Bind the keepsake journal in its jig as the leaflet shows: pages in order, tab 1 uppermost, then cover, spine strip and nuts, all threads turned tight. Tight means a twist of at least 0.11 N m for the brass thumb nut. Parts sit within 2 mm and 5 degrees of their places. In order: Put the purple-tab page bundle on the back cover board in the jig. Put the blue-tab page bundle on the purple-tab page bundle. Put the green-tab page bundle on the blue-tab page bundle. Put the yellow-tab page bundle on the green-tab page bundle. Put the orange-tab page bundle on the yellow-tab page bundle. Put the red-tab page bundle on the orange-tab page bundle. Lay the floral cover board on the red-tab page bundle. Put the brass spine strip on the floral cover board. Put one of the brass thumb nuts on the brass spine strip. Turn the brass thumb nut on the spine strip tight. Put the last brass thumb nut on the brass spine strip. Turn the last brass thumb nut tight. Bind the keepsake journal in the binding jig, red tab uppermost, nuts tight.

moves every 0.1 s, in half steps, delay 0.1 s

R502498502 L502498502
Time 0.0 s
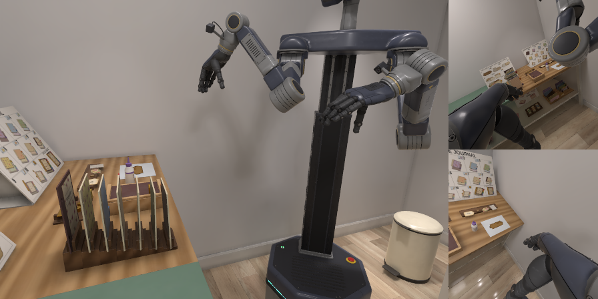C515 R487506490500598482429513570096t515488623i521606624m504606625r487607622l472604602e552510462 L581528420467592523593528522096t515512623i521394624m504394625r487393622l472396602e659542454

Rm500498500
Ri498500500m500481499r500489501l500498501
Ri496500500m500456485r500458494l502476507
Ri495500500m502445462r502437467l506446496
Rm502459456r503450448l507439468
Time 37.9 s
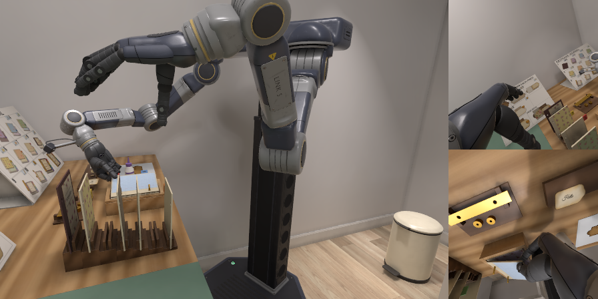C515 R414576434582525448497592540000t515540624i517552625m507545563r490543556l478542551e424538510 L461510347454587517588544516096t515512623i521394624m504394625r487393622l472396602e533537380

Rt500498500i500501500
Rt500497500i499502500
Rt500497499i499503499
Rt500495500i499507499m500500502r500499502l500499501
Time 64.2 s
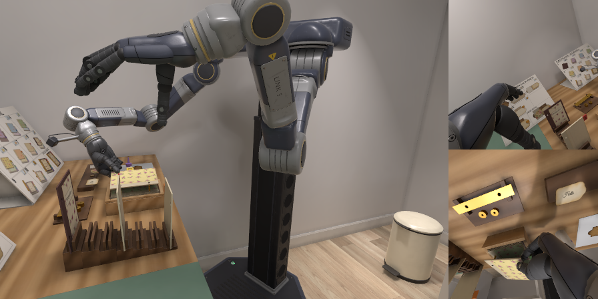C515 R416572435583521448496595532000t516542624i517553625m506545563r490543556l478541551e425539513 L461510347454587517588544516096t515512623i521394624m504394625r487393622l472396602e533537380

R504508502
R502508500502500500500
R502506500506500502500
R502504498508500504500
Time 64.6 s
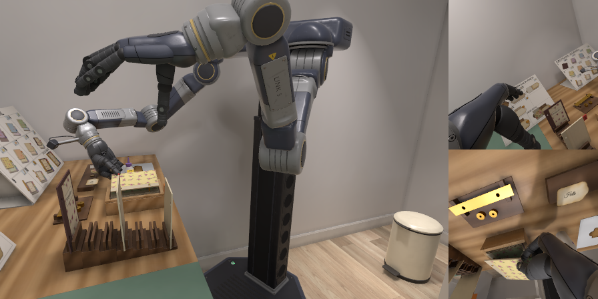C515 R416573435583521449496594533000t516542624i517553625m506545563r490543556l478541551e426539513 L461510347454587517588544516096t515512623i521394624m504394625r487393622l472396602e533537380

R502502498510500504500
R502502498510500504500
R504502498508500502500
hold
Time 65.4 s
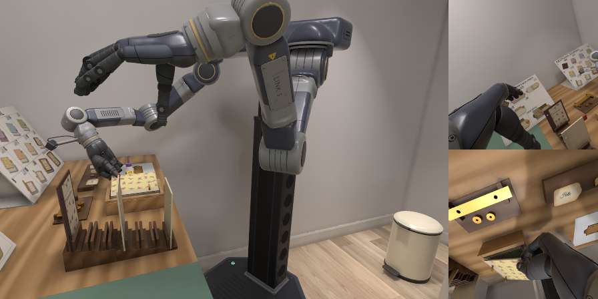C515 R416575435582529451493591541000t516542624i517553625m506545563r490543556l478541551e424538511 L461510347454587517588544516096t515512623i521394624m504394625r487393622l472396602e533537380

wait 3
Rt506523490
Rt503512496i502488495
Rt499500500i500499500
Rt500499500i500501500
Rt500498500i499503500
Rt500497499i499503499
Rt500493500i499506500m500500502r500499502l500499501
Ri499505500m500499505r500498504l500498505
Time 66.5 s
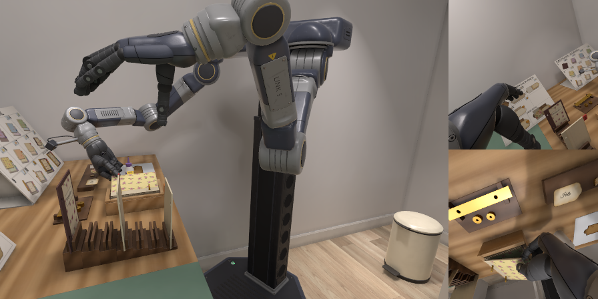C515 R416575435582529451493591541000t515539625i517556626m506545563r490543556l478541551e424538511 L461510347454587517588544516096t515512623i521394624m504394625r487393622l472396602e533537380

Rm500499504r500499503l500499504
Rm500499507r500499506
Rl501499504
R500498504m500500505r500499505l501499504
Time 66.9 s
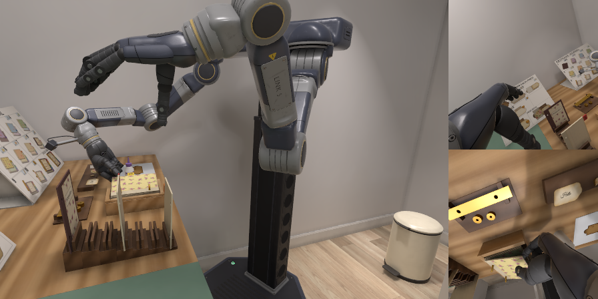C515 R416575435582529451493591541005t515533625i516562625m506543569r490541561l478540555e424538511 L461510347454587517588544516096t515512623i521394624m504394625r487393622l472396602e533537380

R496498506r500500502l501499504
R488498508r500500502
R484496512m500500501
R484496512
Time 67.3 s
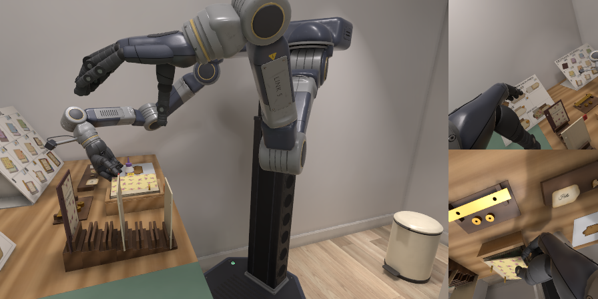C515 R415575436582529451493591541005t515533625i516562625m506543573r490540565l479539559e424537511 L461510347454587517588544516096t515512623i521394624m504394625r487393622l472396602e533537380

R484496512
R484496512
R486496510500500500500i500499500
R492498506
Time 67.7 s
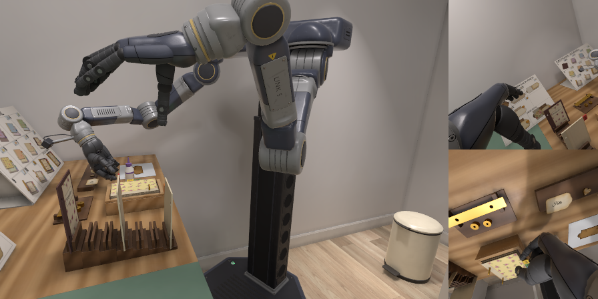C515 R411574438582529451493591541005t515533625i516562625m506543574r490540566l479539560e423535511 L461510347454587517588544516096t515512623i521394624m504394625r487393622l472396602e533537380

hold
hold
R504480500496498510500t500501500e496492514
R504460498490498520500t500506499i500495499r500500499l500501499e494486532
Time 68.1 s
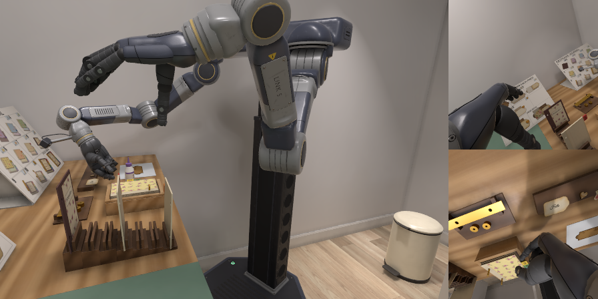C515 R409574439582529451493591541004t515533625i516561625m506543574r490540566l479539560e422535511 L461510347454587517588544516096t515512623i521394624m504394625r487393622l472396602e533537380

R512448494486498528500t500501500i500499500r500499500l500501500e496486540
R522446490484496534500t500506498i500494498m500500499r500500499l500500499e504496538
R538454480480494540500t500498500i500501500m500501500r500500501l500500501e512508534
R550462473478494544500
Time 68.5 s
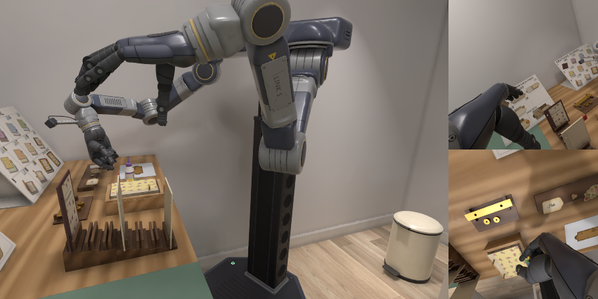C515 R411565437577540450474591532000t515536624i516558625m506543574r490540566l479539559e422533519 L461510347454587517588544516096t515512623i521394624m504394625r487393622l472396602e533537380

R558466469478494546500m500500501
R562470467476494546500
R564472467476494546500
R566472467476494548500r500500499
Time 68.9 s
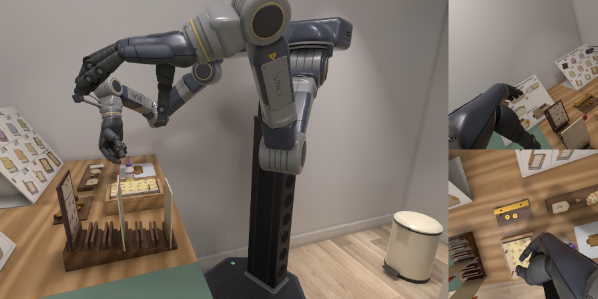C515 R423558430562555445442580515002t515534624i516559625m507544575r490540567l478539560e427538524 L461510347454587517588544516096t515512623i521394624m504394625r487393622l472396602e533537380

R566476465476494548500
R568482465476494546500
R570490463476494546500
R572498461476494548500
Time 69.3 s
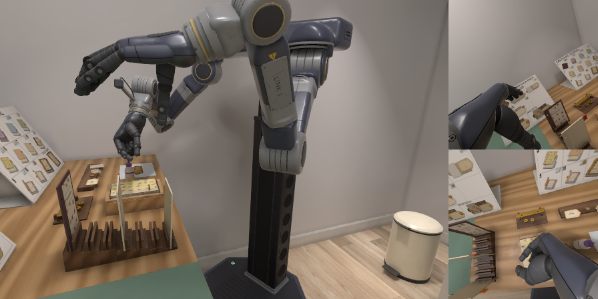C515 R434554423546563437419559501002t515534624i516559625m507544575r490540566l478539560e431543524 L461510347454587517588544516096t515512623i521394624m504394625r487393622l472396602e533537380

R574502459476494548500e526530472
R574504457476496548500e522526466
R572508457476496546500e520522460
R566508459478496542500e520520458
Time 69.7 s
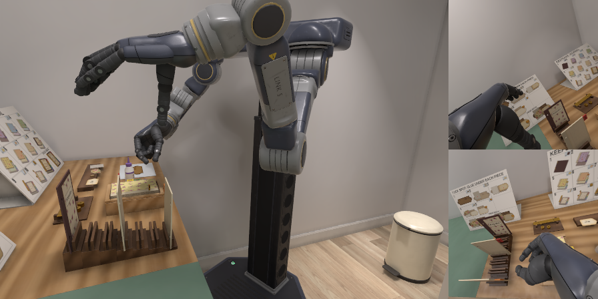C515 R449554413526564428404527489002t515534624i516559625m507544575r490540566l478539560e437549518 L461510347454587517588544516096t515512623i521394624m504394625r487393622l472396602e532537380

R552512461484496532500e520518460
R536516462488498522500e518516464
R518518468
R506516476498500504500
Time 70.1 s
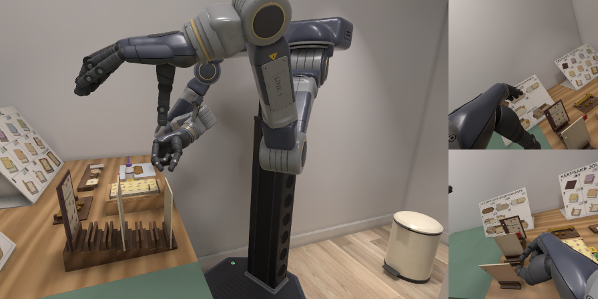C515 R463557403511558419401496484002t515534624i516559625m507544575r490540566l478539560e441553509 L461510347454587517588544516096t515512623i521394624m504394625r487393622l472396602e533537380

R502508488
R500502496
hold
hold
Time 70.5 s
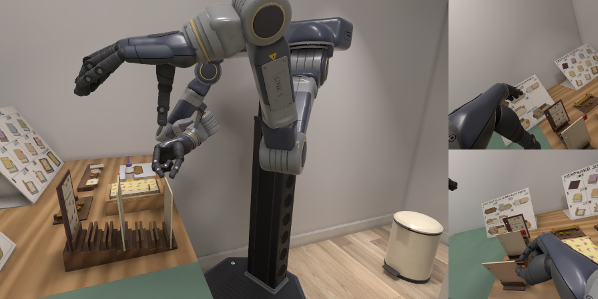C515 R464559399510557419402494484002t515534624i516559625m507544575r490540566l478539560e443555506 L461510346454587517588544516096t515512623i521394624m504394625r487393622l472396602e532537380

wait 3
R500498504
hold
hold
R500500502
hold
hold
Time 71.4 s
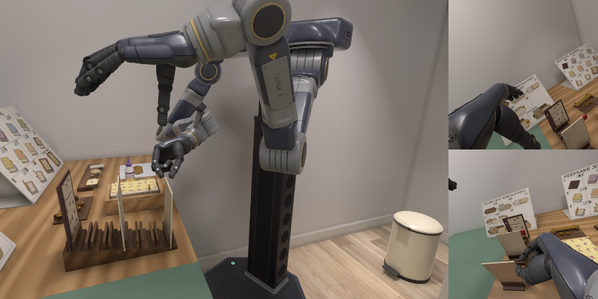C515 R463559399510557419402494484002t515534624i516559625m507544575r490540566l478539560e443555506 L461510347454587517588544516096t515512623i521394624m504394625r487393622l472396602e533537380

R502504496
R504508488
R504512482
R504514478
R502514480
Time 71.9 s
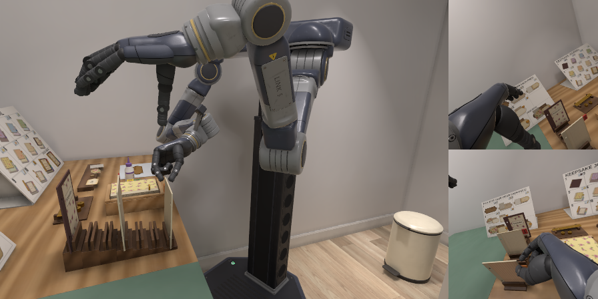C515 R464561396510557419402494484002t515534624i516559625m507544575r490540566l478539560e444555505 L461510347454587517588544516096t515512623i521394624m504394625r487393622l472396602e533537380

R502510486
R502504494
hold
hold
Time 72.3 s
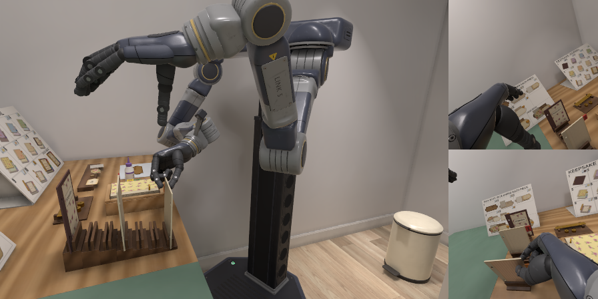C515 R464563393510557419402494484002t515534624i516559625m507544575r490540566l478539560e446556502 L461510346454587517588544516096t515512623i521394624m504394625r487393622l472396602e533537380

Rt500503500i500498500
Rt500504500i500497500
Rt500504500
Rt500504500i500497500
Rt500504500i500497500
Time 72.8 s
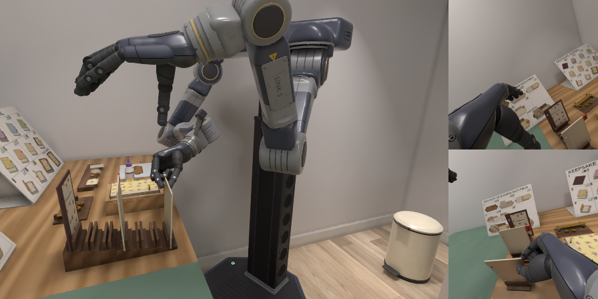C515 R464563393510557419402494484000t515538624i516556625m507543575r490540566l478539560e446556502 L461510346454587517588544516096t515512623i521394624m504394625r487393622l472396602e533537380

Rt500504500
Rt500503499
Rt501511495i502489495m500500497r500500498l501500498
Rt502519492i504480491r500500497
Rt502522490i504478489m500500497r500500497l501500497
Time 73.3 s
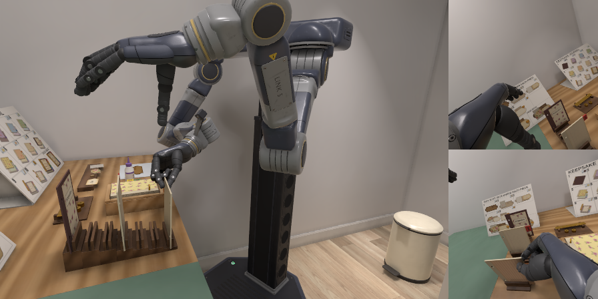C515 R464563393510557419402494484000t515541624i516554625m507543573r490540565l479539559e446556502 L461510346454587517588544516096t515512623i521394624m504394625r487393622l472396602e533537380

Ri504479490m500500497r500500497
Rt503521491m500500497r500500497l501500497
Rm500500497r500500497
Rm500500497r500500497l500500498
Rm500500497r500501497l500500498
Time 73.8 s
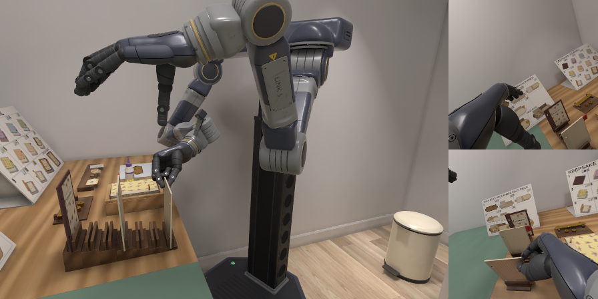C515 R464563393510557419402494484000t515542623i517554625m507544569r490540561l479539555e446556502 L461510346454587517588544516096t515512623i521394624m504394625r487393622l472396602e533537380

R500492504500498498500
R498484504500494496500m500500497r500501498l500501498
R496474508500494496500
R494468516500494496500e480486510
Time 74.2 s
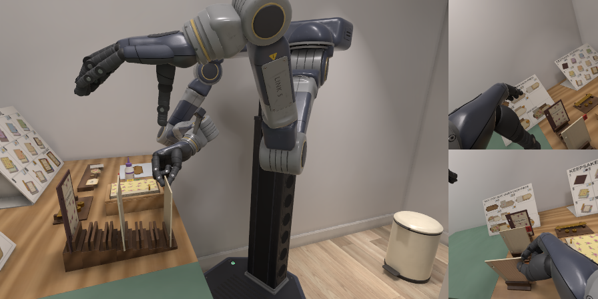C515 R464562393513557419402496482000t515542623i517554625m507544566r490541558l479540553e445556503 L461510346453587517588544516096t515512623i521394624m504394625r487393622l472396602e533537380

R490458530500494496500m500501498r499501499l500501499e474484518
R484450544e476484530
R479448562502498498500e476482544
R473450574r500502499l500501499e473476558
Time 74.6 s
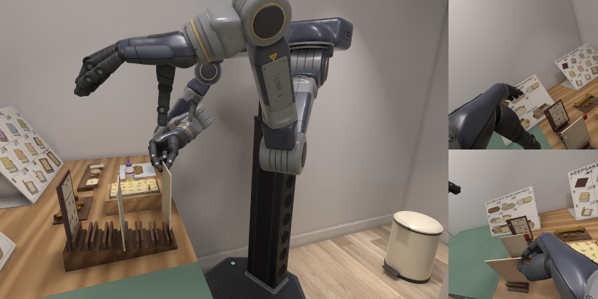C515 R462553399517557420402498478000t515542623i517554625m507545563r490542557l478541552e440553507 L461510346454587517588544516096t515512623i521394624m504394625r487393622l472396602e533537380

R469456584502500496500e471470572
R467460586504500492500e473462582
R465472574506502488500e481460580
R463484558510502482500e489462568
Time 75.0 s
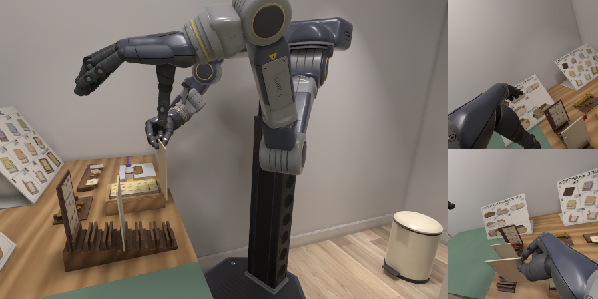C515 R455543416519558421402502478000t515542623i517554625m507545563r490543556l478542551e434546523 L461510347453587517588544516096t515512623i521394624m504394625r487393622l472396602e533537380

R464494540514502474500e490470546
R462502526514502470500e490474526
R462506516516504468500e484480516
R464506516516504466500e486478510
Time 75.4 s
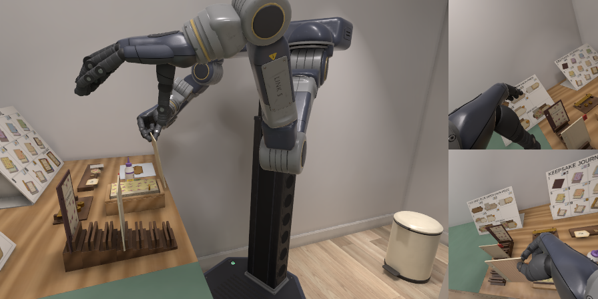C515 R447542425528560426404521481000t515542623i517554625m507545563r490543556l478542551e432539534 L461510347453587517588544516096t515512623i521394624m504394625r487393622l472396602e533537380

R466508516516502466500
R464508516516502466500
R464508516516504466500
R464508514516504466500
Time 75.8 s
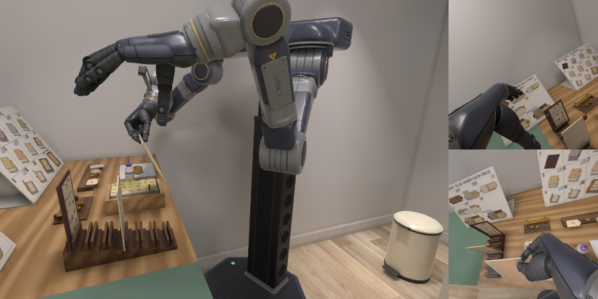C515 R439544429542560432413547487000t515542623i517554625m507545563r490543556l478542551e430535536 L461510347454587517588544516096t515512623i521394624m504394625r487393622l472396602e533537380

R464510514516502466500
R466512514516502466500
R468516512516504466500e484484492
R470522510516504466500e484486490
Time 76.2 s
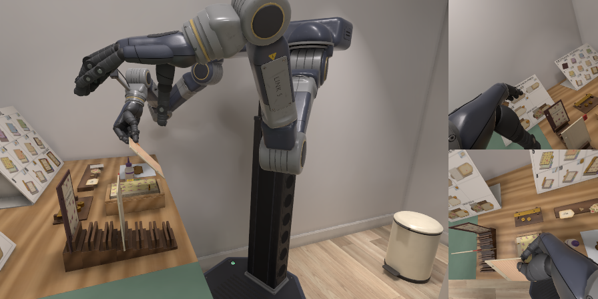C515 R432545432554556438425566495000t515542623i517554625m507545563r490543556l478542551e427532536 L461510347454587517588544516096t515512623i521394624m504394625r487393622l472396602e533537380

R472532508516502468500
R474538506516502468500
R476542506516504466500t504520491
R478542506516504466500
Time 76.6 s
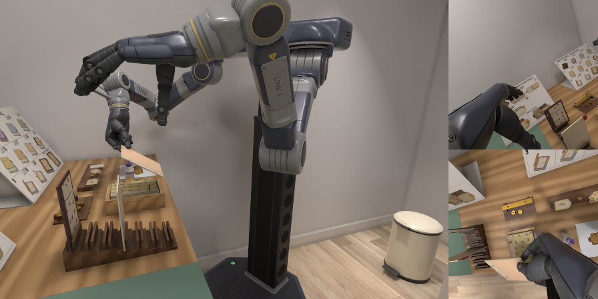C515 R426551434566548443445583506000t515542623i517554625m507545563r490543556l478542551e425531533 L461510347454587517588544516096t515512623i521394624m504394625r487393622l472396602e533537380

R478542506516504468500
R476542504516502468500
R476542504516502468500
R478540504516504470500
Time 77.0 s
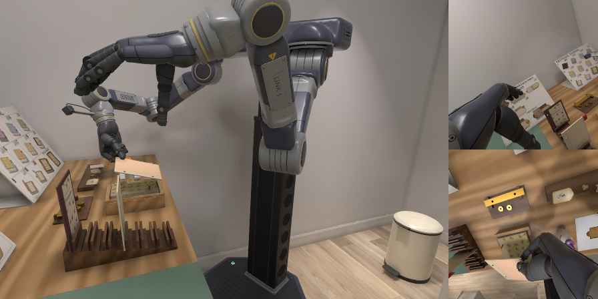C515 R420561435577535447471594520000t516542623i517554625m507545563r490543556l478542551e423531527 L461510347454587517588544516096t515512623i521394624m504394625r487393622l472396602e533537380

R482534504514504474500
R488524504510502480500e488490472
R494514504506500490500
R498506502502500496500
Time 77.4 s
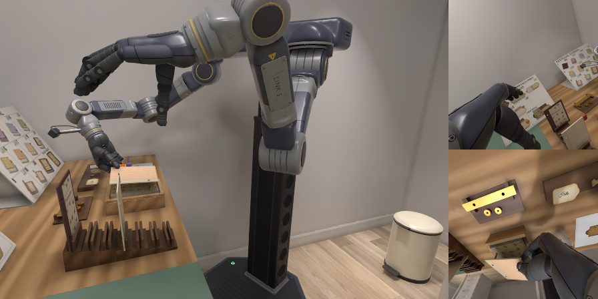C515 R416568435582524448491595530000t516542624i517554625m507545563r490543556l478542551e420530520 L461510347454587517588544516096t515512623i521394624m504394625r487393622l472396602e533537380

hold
hold
hold
hold
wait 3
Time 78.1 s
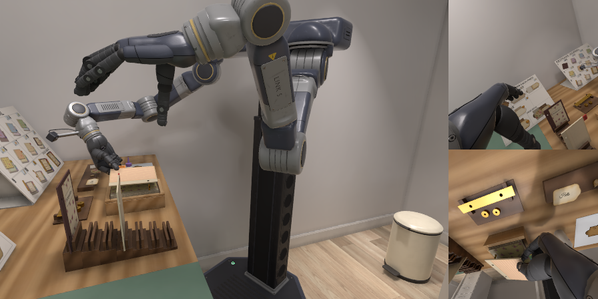C515 R415569436582523448493595531000t516542624i517554625m507545563r490543556l478542551e420530519 L461510347454587517588544516096t515512623i521394624m504394625r487393622l472396602e533537380

R504502500500500498500
R506506500500500496500
R506508500
R504508502500500498500
R504508502
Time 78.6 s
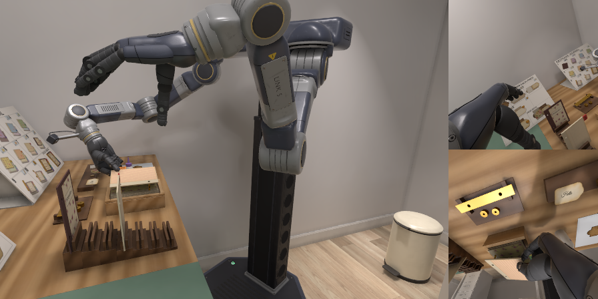C515 R416571435583522448495595531000t516542624i517554625m507545563r490543556l478542551e420531518 L461510347454587517588544516096t515512623i521394624m504394625r487393622l472396602e533537380

R502506500
R502506500
R502508500
R502508500502500500500
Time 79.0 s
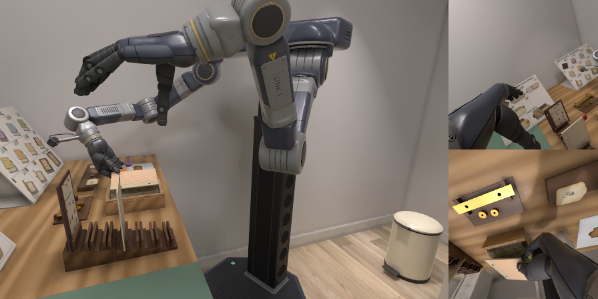C515 R416572435583521448495595531000t516542624i517554625m507545563r490543556l478542551e421531518 L461510347454587517588544516096t515512623i521394624m504394625r487393622l472396602e533537380

R502504500504500502500
R502502500508500504500
R502500498510500504500
R504498498510500504500
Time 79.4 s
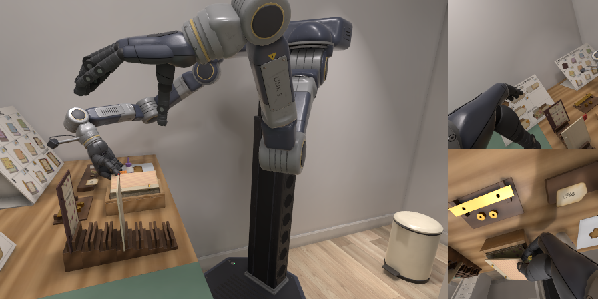C515 R416574435583523449494594533000t516542624i517554625m507545563r490543556l478542551e420531517 L461510347454587517588544516096t515512623i521394624m504394625r487393622l472396602e533537380

R504498500508500502500
hold
R502500500502500500500
hold
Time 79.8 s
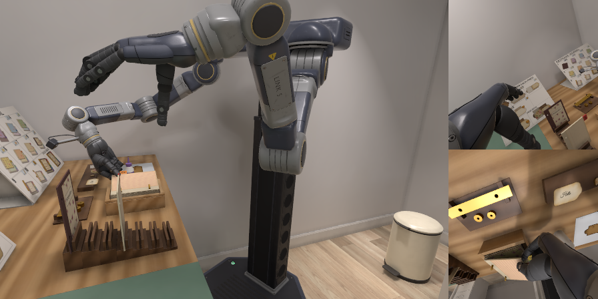C515 R416574435582528451493592540000t516542624i517554625m507545563r490543556l478542551e419530516 L461510347454587517588544516096t515512623i521394624m504394625r487393622l472396602e533537380

hold
Rt505520491
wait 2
Rt502511496i501489496
Rt499500500i499500500
Rt500498500i500501500
Rt500497500i500502500
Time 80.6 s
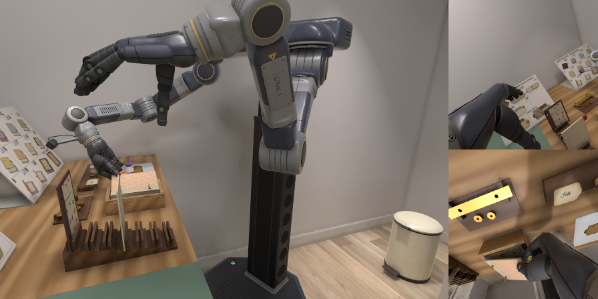C515 R416574435582528451492591540000t515540624i516555625m507545563r490543556l478542551e419530515 L461510347454587517588544516096t515512623i521394624m504394625r487393622l472396602e533537380

Rt501497500i500503500
Ri500503500
R502498502
hold
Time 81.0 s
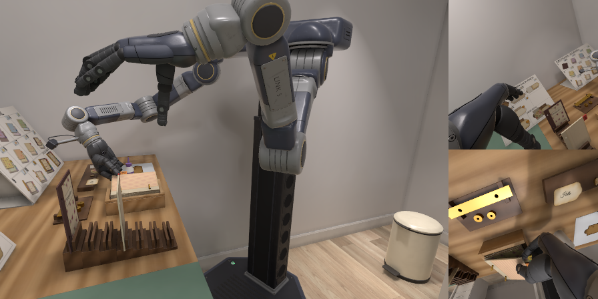C515 R416574435582528451492591540000t516537624i516558625m507545563r490543556l478542551e419530515 L461510347454587517588544516096t515512623i521394624m504394625r487393622l472396602e533537380

hold
hold
R500498502
R494498506
R488496508
